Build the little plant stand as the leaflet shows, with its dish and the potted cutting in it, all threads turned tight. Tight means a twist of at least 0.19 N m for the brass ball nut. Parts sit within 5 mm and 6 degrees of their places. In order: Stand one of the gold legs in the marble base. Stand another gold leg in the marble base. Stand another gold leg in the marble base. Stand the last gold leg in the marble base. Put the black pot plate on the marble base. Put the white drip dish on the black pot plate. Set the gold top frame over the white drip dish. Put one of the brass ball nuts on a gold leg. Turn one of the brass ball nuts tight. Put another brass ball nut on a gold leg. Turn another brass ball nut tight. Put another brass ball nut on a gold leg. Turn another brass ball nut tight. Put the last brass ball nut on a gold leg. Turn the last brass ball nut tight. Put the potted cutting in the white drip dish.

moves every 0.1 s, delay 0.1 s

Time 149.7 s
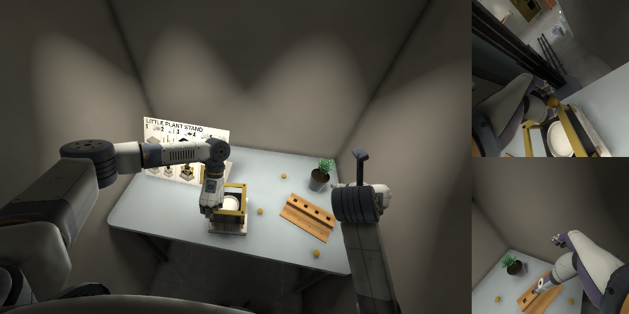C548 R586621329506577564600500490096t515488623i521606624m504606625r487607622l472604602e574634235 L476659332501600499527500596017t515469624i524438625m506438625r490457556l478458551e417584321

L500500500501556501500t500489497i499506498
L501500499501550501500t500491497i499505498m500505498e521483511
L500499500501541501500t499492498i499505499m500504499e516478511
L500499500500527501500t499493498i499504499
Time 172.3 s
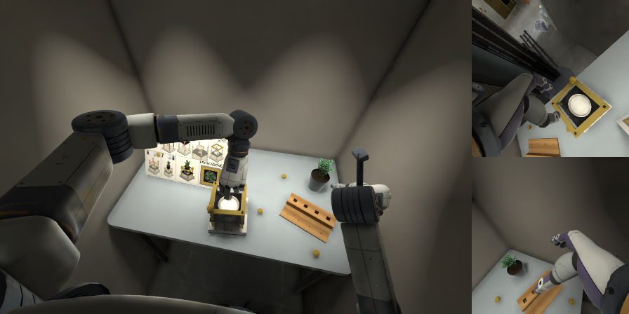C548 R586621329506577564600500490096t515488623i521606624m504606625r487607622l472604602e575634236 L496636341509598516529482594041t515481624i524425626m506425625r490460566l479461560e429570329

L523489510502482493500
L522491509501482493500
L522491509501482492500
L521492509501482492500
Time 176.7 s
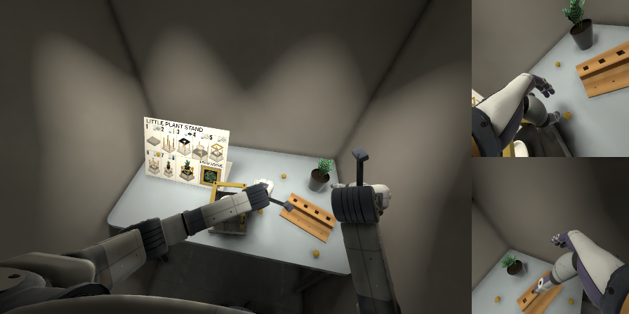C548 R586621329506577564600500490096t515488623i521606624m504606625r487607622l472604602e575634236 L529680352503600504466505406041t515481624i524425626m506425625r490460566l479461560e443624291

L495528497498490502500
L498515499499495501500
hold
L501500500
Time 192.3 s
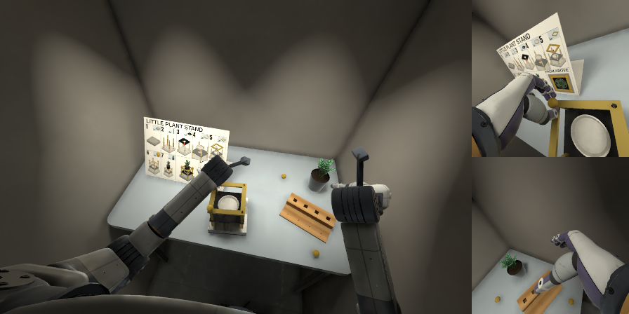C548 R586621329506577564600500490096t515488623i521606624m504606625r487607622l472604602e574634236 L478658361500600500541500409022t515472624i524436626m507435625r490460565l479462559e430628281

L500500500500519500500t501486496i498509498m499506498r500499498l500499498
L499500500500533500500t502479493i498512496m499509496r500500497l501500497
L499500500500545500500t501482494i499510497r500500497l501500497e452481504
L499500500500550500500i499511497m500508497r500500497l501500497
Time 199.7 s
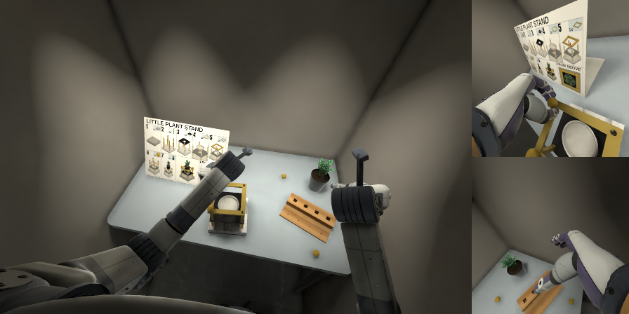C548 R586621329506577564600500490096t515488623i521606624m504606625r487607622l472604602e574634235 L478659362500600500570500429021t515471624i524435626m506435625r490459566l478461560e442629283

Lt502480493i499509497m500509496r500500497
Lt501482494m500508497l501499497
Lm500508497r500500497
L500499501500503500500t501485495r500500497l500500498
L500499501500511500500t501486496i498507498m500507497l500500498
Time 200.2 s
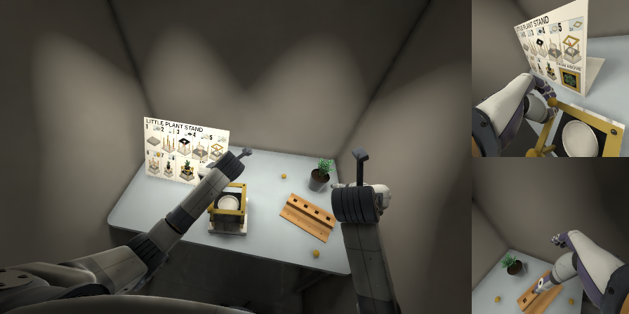C548 R586621329506577564600500490096t515488623i521606624m504606625r487607622l472604602e575634235 L478659362500600500570500429017t516468624i524437625m506437625r490459562l479460556e441629283

L500499500500521500500t501487496r500500497l500500498
L499499500500535500500t500488497i499506499m500506498l500499498e459497495
L499500500500547500500t500489497r500499497l500499498
L499500500500551499500i499505498m499505498l500499498
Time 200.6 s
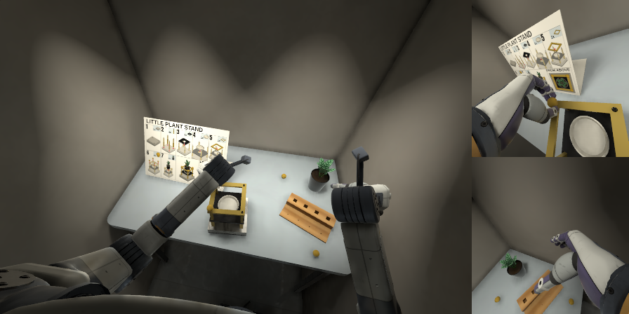C548 R586621329506576564600500490096t515488623i521606624m504606625r487607622l472604602e574634236 L478659362499600500538500407017t516469624i524437625m507437625r491459559l479459554e432628281

L499500499500552499500t500491497i499504498m499504498l500499498e444479504
L499500500500552499500t500492498i499503499m500503499r499499499
L500500500500552499500r499499499
L500500500500551499500t500488497i499506499m500505498
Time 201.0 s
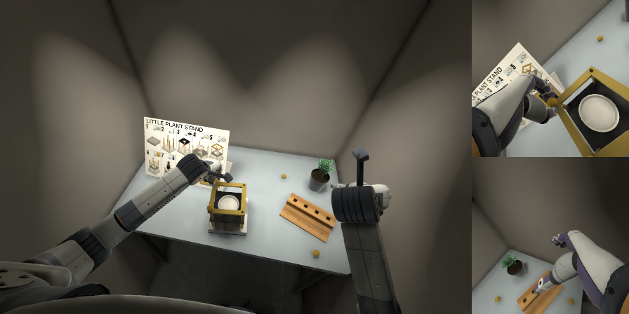C548 R587621329506576564600500490096t515488623i521606624m504606625r487607622l472604602e575634236 L478659362499600500455499411018t516469624i523436625m506437625r490458557l478458551e406617285

L499500501500551499500r500499499
L499500501499549499500m500506498
L500500501499548499500t500490497m500505498e495468532
L500500501499548499500t499491498i500505499e505472533
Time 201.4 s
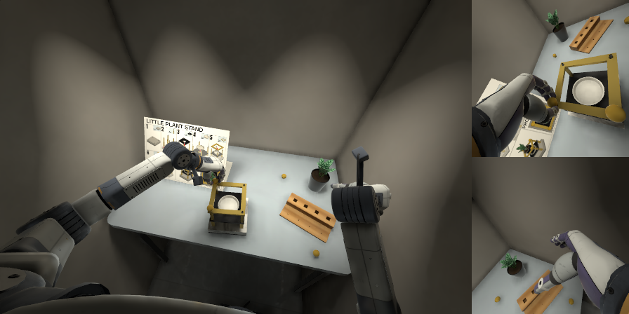C548 R587621329506576564600500490096t515488623i521606624m504606625r487607622l472604602e575634236 L478659362499600500407499463017t516469624i523437625m506437625r490457556l478458551e399604296

L499500502500548499500t499492498i500504499m500504499
L500500501500550499500t499493498
L500500501499551500500t499494498i499503499m500503499
L501500501499552501500t499495498m500503499r500500501
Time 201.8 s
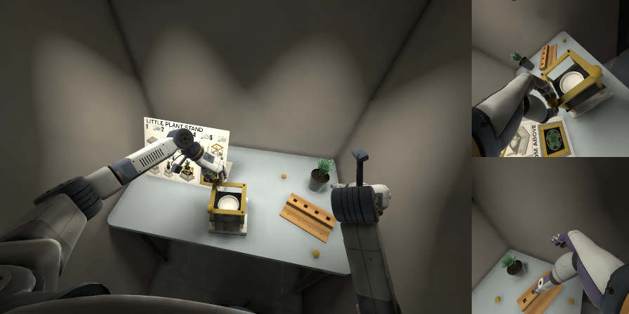C548 R586621329506576564600500490096t515488623i521606624m504606625r487607622l472604602e575634236 L477659362500600501403500525018t515469624i524437625m506437625r490457556l478458551e405600305

L501500501499552501500t499495499l500501501
L501500501499552500500t499493498i500504499
L501500500499552500500t500490497i500505498m500505498
L501499500500552501500r500500499l501499499
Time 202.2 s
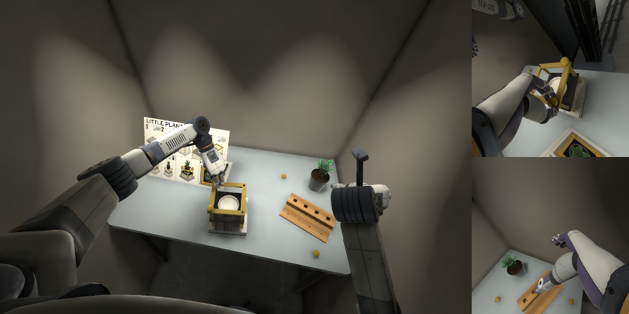C548 R586621329506577564600500490096t515488623i521606624m504606625r487607622l472604602e574634236 L478659362501600501446500584018t515469624i524437625m506437625r490457557l478459552e424595317

L501499500500551502500i499505499e541483515
L500499500500545502500t500489497i499506499m500506498
L500499500500535501500t500487497
L500499500499521501500t500488497
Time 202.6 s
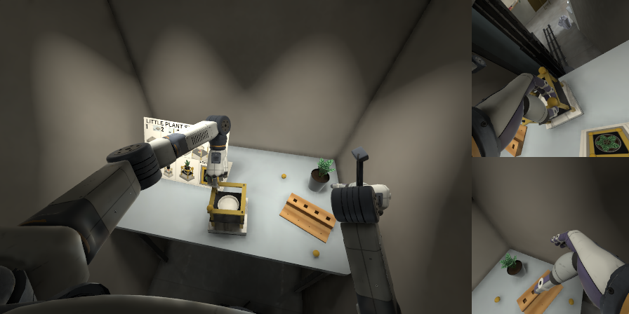C548 R586621329506577564600500490096t515488623i521606624m504606625r487607622l472604602e574634236 L478659362501600501517499599017t516469624i524437625m506437625r490457556l479458551e441589324

L500499500499508501500t500489497m500505498
Lt499492498i499504499m500504499
Lt499494498i499503499m500503499
Lt499495499
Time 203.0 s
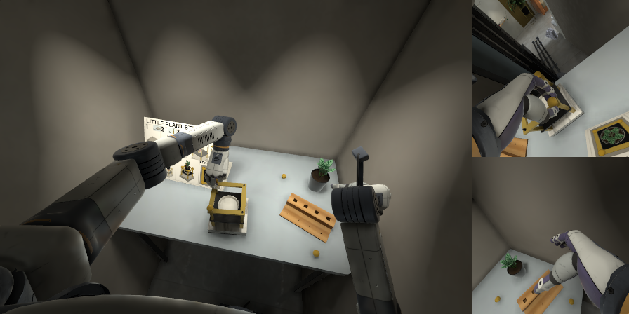C548 R586621329506576564600500490096t515488623i521606624m504606625r487607622l472604602e575634235 L478659362500600500524500597018t515470624i524437625m506437625r490457556l479458551e443588324

Lt499496499i499502499m500502499r500500501l500501501
Lr500501502l500501502
L500499499t500496499
Lt500495499m500503499r500500502
Lt500493498i500504499
L500499500m500504498r500500499
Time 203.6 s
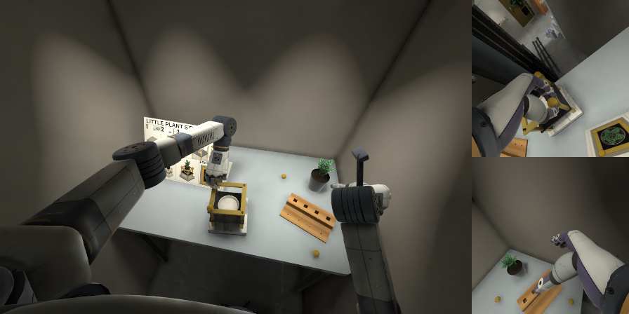C548 R586621329506577564600500490096t515488623i521606624m504606625r487607622l472604602e575634235 L478659362500600500524500597018t515470624i524436625m506437625r490458559l478459553e443588324

Ll500500499
L500499500501498500500t500496499i499502499m500502499r500500499
L500499500501495500500t500499500i499500500m500500501r500500501l500500501
L500499500500487500500t500502500i500498500m500498500l500500501
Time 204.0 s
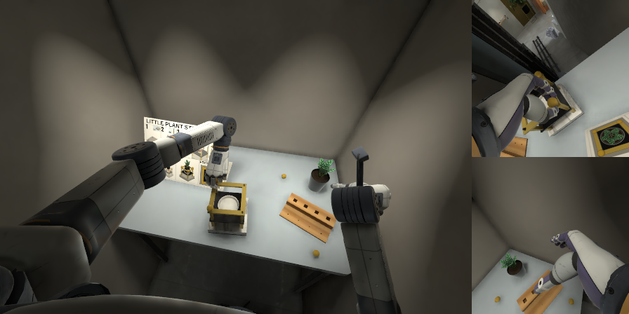C548 R586621329506577564600500490096t515488623i521606624m504606625r487607622l472604602e574634235 L478659362500600500521500598018t515470624i524436625m506436625r490458558l478459552e442588324

L500499500500475500500t500504500i500496500m500496500
L499500500500463500500t500505500i500495500m500495500
L499501500500453499500i500497500
L499501500500448499500r500500502l500500502e455513485
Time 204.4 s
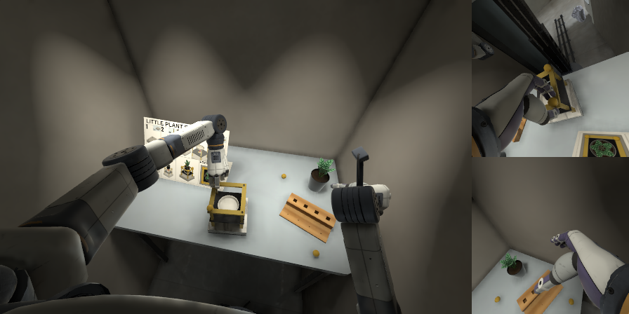C548 R586621329506577564600500490096t515488623i521606624m504606625r487607622l472604602e574634235 L478659362499600500480500598028t515474624i524431625m506432626r490458559l478459553e437591322

L498500499500445499500l501502503
L499499499500446499500l501501502
L499500499500446499500r500500502l500500502
L500500499500445500500l500500502
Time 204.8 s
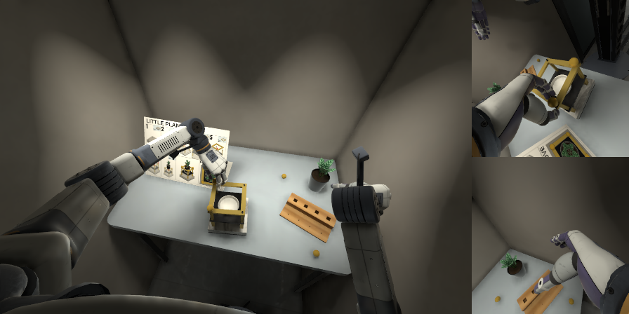C548 R587621329506576564600500490096t515488623i521606624m504606625r487607622l472604602e575634236 L478658362499600500411500546030t515475624i524431625m506431626r490458561l478460556e413598311

L500500499501444500500r500500502e456505468
L500500499501445499500r499500502l500500502
L501500498501447499500e478518464
L502500498501449499500r500500502l501500501e497537459
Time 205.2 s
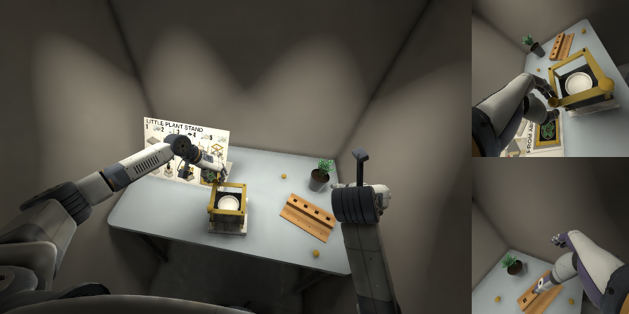C548 R587621329506576564600500490096t515488623i521606624m504606625r487607622l472604602e575634235 L477659362499600499403499478030t515475624i524431625m506431626r490458564l478460558e401600302

L501500499501448500500r500501501e508539462
L501500500501449500500r500501501l501501501
L501500500501448500500r500501501
L501501500501446501500
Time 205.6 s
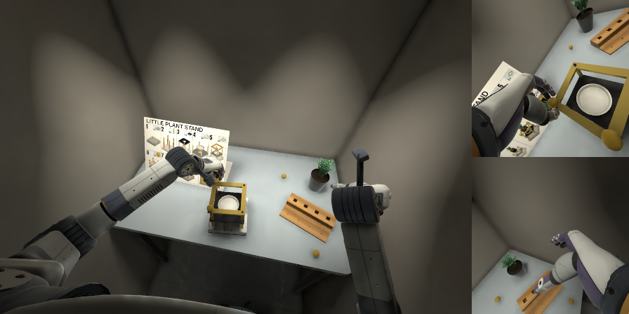C548 R587621329506576564600500490096t515488623i521606624m504606625r487607622l472604602e575634236 L478658361501600499452499412030t515475624i524431625m506431626r490459565l479461560e405617285

L501500500501445501500
L502500500501446501500
L502500499500454501500
L502500499500465502500
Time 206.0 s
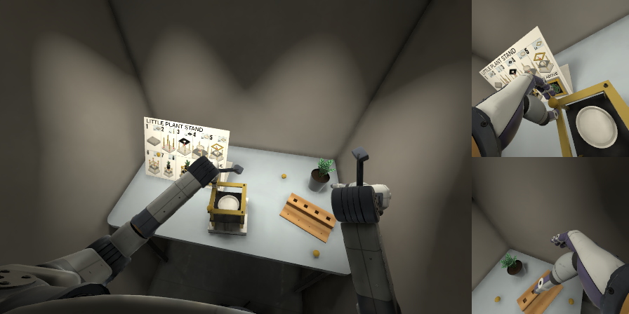C548 R586621329506577564600500490096t515488623i521606624m504606625r487607622l472604602e574634236 L478658361502600500525499403030t515475624i524431625m506431626r490459566l479461560e425628280

L500500500500482502500
hold
L499500500500499501500
hold
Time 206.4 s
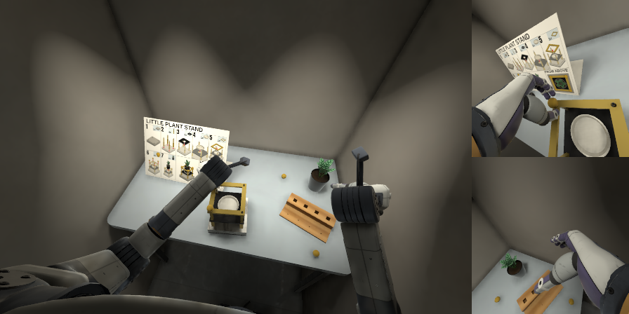C548 R586621329506577564600500490096t515488623i521606624m504606625r487607622l472604602e574634236 L478658361500600500540500408030t515475624i524431625m506431626r490459566l479461560e431629280

hold
hold
hold
L500501500
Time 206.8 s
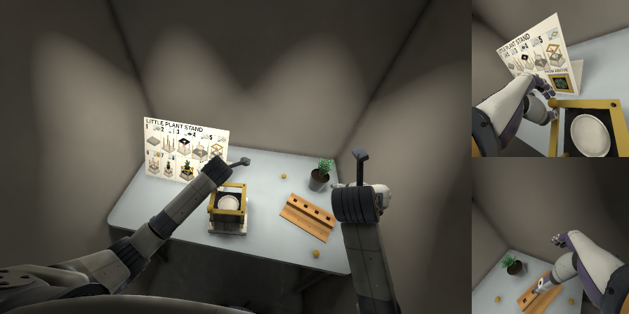C548 R586621329506576564600500490096t515488623i521606624m504606625r487607622l472604602e574634236 L478658361500600500541500409030t515475624i524431625m506431626r490459566l479461560e431629280

L500501501
hold
hold
Lt500499500i500501500m500502500
Lt500495500i500504500m500506500
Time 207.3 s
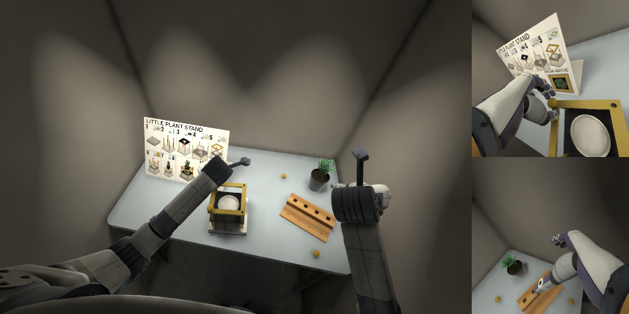C548 R586621329506577564600500490096t515488623i521606624m504606625r487607622l472604602e574634236 L478659362500600500540500409029t515475624i524431625m506431626r490459566l479461560e431629280

Li500504500
Lt500495500i500504500
Lt500496499i500502500m500502499
Lt501487496i499505498m500506497r500500498l500499498
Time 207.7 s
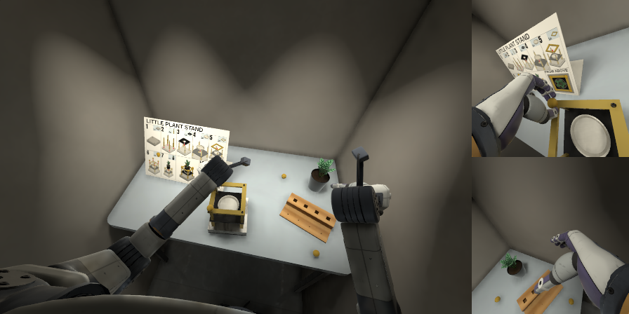C548 R586621329506576564600500490096t515488623i521606624m504606625r487607622l472604602e575634236 L478659362500600500540500409020t515471625i524436625m506436626r490459566l479461560e431629280

Lt501486496i499505498m500507497r500500497l501500497
Lt501489497i499504499l501500497
Lt501488497i499504499r500500497l501500497
L500499500500506500500r500500497
L500499500500514500500t501489497l500500498
L499500500500527500500t501490497r500500497l500500498
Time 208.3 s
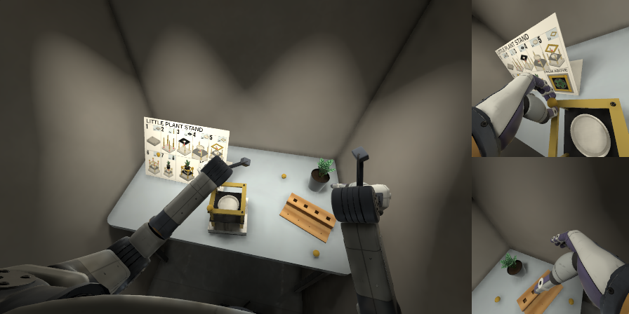C548 R586621329506577564600500490096t515488623i521606624m504606625r487607622l472604602e574634236 L478659361500600500537500407017t515469624i523437625m506437625r490459561l479461555e430629280

L499500500500541500500t500491497i500503499m500505498l500499498
L499500500500549500500r500499497l500499498e448477508
L500500500500552499500t499489497i500504499l500499498
L500500501499552499500t499487497i499505499m499507498
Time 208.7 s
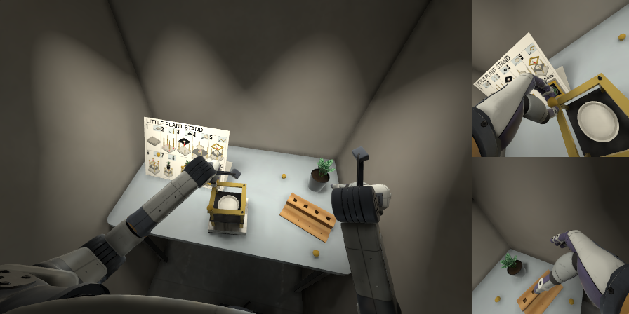C548 R586621329506576564600500490096t515488623i521606624m504606625r487607622l472604602e575634236 L478659362499600500485500401017t516469624i523437625m507437625r490459558l479460553e414623281

L500500500499551499500t500486496i499506499r500499499l500499499
L499500500500550499500t500486496
L499500501500550499500t499488496i500505498r499499499l500499499e492476525
L499500501499550499500t499491497i500503499m500505498r499499499
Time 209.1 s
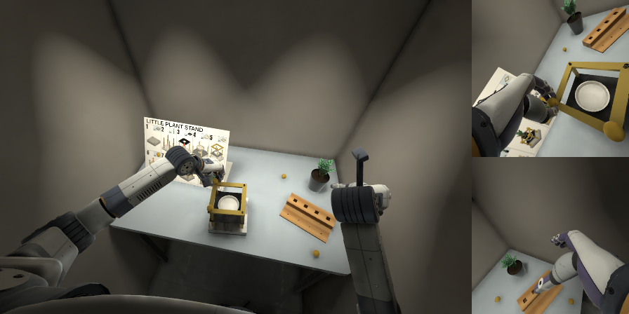C548 R586621329506576564600500490096t515488623i521606624m504606625r487607622l472604602e575634235 L478659361499600500422499438017t516469624i523437625m506437625r490458557l478459551e400610290

L500500501499551499500t499492498m501504498
L500500501499552499500t498493498
L501500501499551500500t498492498
L501500501500552500500m500505498
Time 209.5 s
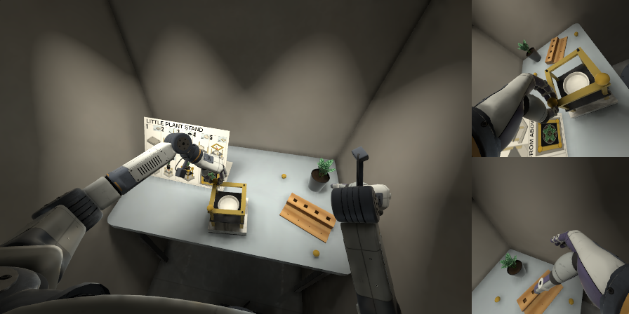C548 R587621329506577564600500490096t515488623i521606624m504606625r487607622l472604602e575634236 L478659362500600500400499506017t516469624i524437625m506437625r490457556l478458551e406604302

L501500501500553500500t498491497
L501500500499553500500
L501499500499552501500
L501499500499552501500t499490497i499504499m499506498
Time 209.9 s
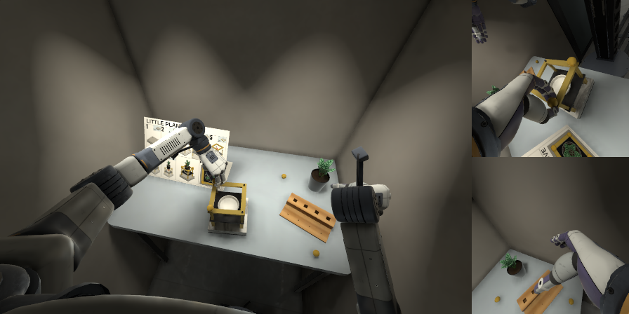C548 R586621329506577564600500490096t515488623i521606624m504606625r487607622l472604602e575634236 L478659362501600501431500573017t515469624i524437625m507437625r490457556l478458551e423599315

L501500500500552501500i499505499
L501499500500547501500t499489497m500507498
L501499500500540501500
L501499500499527501500
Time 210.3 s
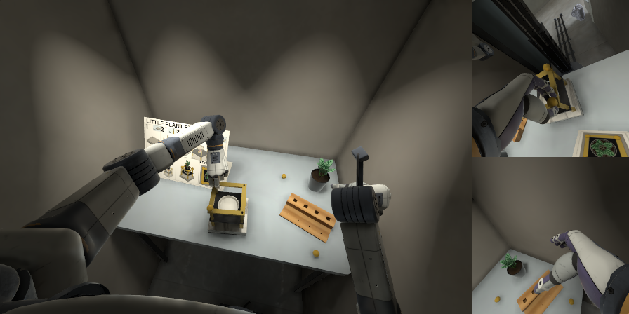C548 R586621329506577564600500490096t515488623i521606624m504606625r487607622l472604602e574634236 L478659362501600501496499600017t515469624i524437625m506437625r490457556l478458551e439592322

L500499500499513501500t499490498i499504499m500506498
Lt499491498m500505498
Lt499492498i499503499
Lt499494498i500502499m500504498
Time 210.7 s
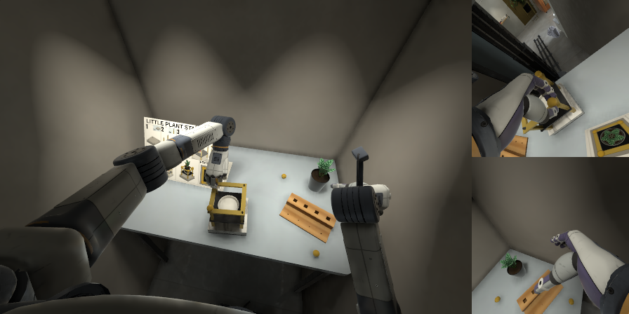C548 R586621329506577564600500490096t515488623i521606624m504606625r487607622l472604602e575634235 L478659362500600500521500598017t515469624i524437625m507437625r490457556l478458551e443591323

Lt499496499m500503499l500500501
Li500501499r500500501l501500501
Lt499495499i499502500m500504499
Lt499493498i499503499
L500499500t499492498m500505498
Lt499493498r500499499
Lt499494498
Lt499495499i500502500m500503499
L500499500500496500500t500498500i500501500m500501500r500501500
L500499500500491500500t500501500i500499500m500499500
L500500500500480500500t500503500i500497500m500497500
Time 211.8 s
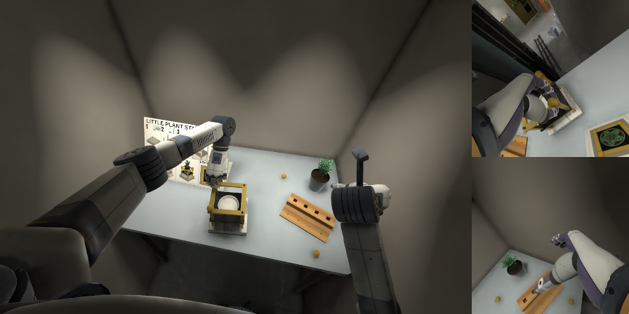C548 R586621329506577564600500490096t515488623i521606624m504606625r487607622l472604602e575634235 L478659362500600500519500598019t515470624i524436625m507436626r490457556l478458552e443591322

L500500500500468500500t500505500i500495500m500496500e480504495
L499500499500457500500t500504500
L498500500500449500500i500499500m500497500r500501502l500501501
L498501500500446500500m500498499r500501504
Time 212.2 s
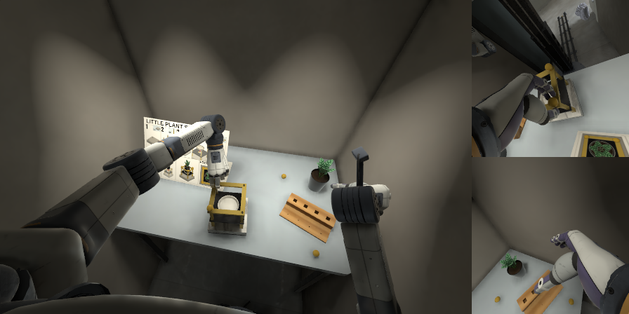C548 R586621329506577564600500490096t515488623i521606624m504606625r487607622l472604602e574634235 L478659362500600500476500597027t515474624i524432625m507432626r490458557l478458552e435593321

L499500499501445499500i499500500l500502505
L500500499501445499500t500501500i500499500r500502504l500500504e450518468
L499500499500445499500r500502504l500501503
L500500499500445499500l500500502
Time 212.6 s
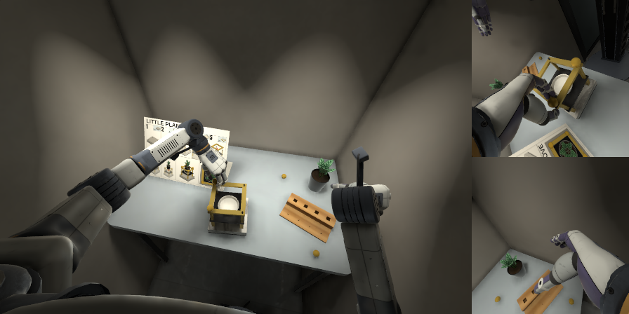C548 R587621329506576564600500490096t515488623i521606624m504606625r487607622l472604602e575634235 L478659362499600500414499550029t515475624i523432625m507430625r490459561l478460556e416601310

L500500499501444500500r500500502
L501500498501446499500l501500502e477518463
L502500498501447499500r500499502e494530459
L501500499501447499500e506532462
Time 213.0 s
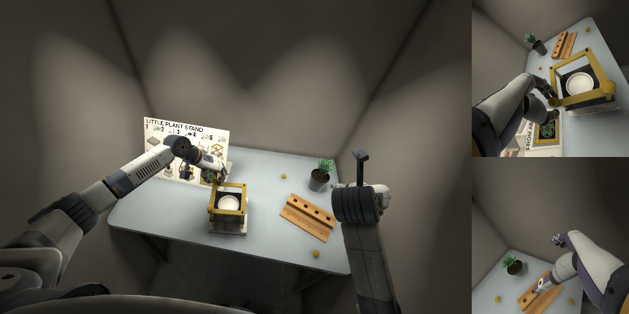C548 R587621329506576564600500490096t515488623i521606624m504606625r487607622l472604602e575634235 L478659362499600500404499473030t515476624i524431625m507430625r490461564l478460558e402607296

L501500500501447500500l500501501
L501500500501447500500
L501500500501445501500
L501500500501444501500
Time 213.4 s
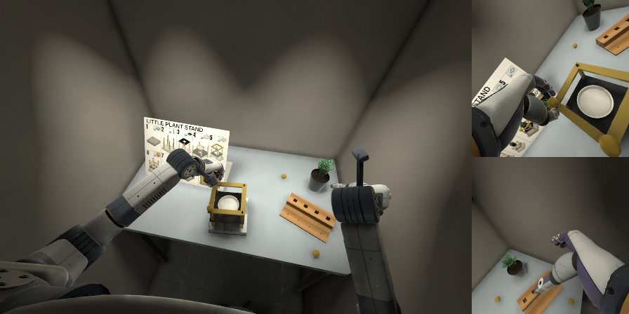C548 R587621329506576564600500490096t515488623i521606624m504606625r487607622l472604602e575634236 L478659362501600499450500414030t515476624i524431625m507430625r490460566l478461559e408620282

L502500500501445501500
L502500500500445501500e559516497
L501500499499445501500e549504513
L501500500500452502500e540498517
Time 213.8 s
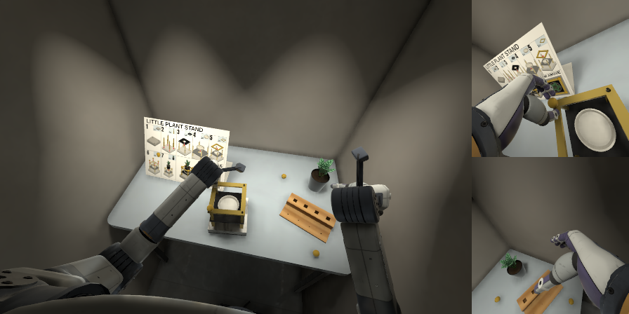C548 R586621329506577564600500490096t515488623i521606624m504606625r487607622l472604602e574634236 L478659362501600500527499404030t515476624i524431625m507430625r490460566l478461559e430630277

L500500501500461502500
L501500500500476501500
L501499499
hold
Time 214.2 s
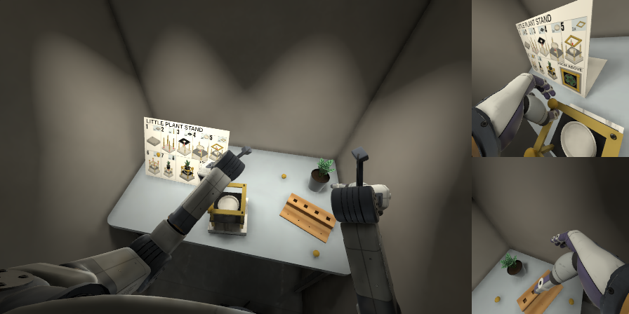C548 R586621329506577564600500490096t515488623i521606624m504606625r487607622l472604602e574634235 L478659361501600500575500434030t515476624i524431625m507430625r490460566l478461559e445629282

hold
Lt500496500i500503500m500503500
L500500500t500495500i500504500m500505500
L500500499t500495500i500504500
